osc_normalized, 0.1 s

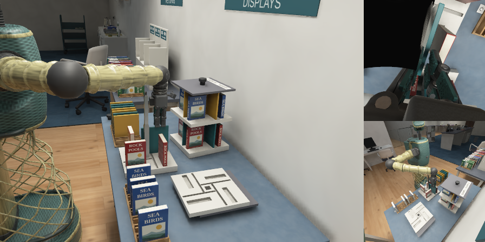R 682 -408 196, 1 1 -100, 11 99 1, 14. Base. Camera 275 -1562 725, 38 84 -39, 92 -40 4

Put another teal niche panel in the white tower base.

[-0.006, 0.048, 0.072, 0.001, -0.001, -0.126, 0.63, 0.000, 0.000, 0.000]
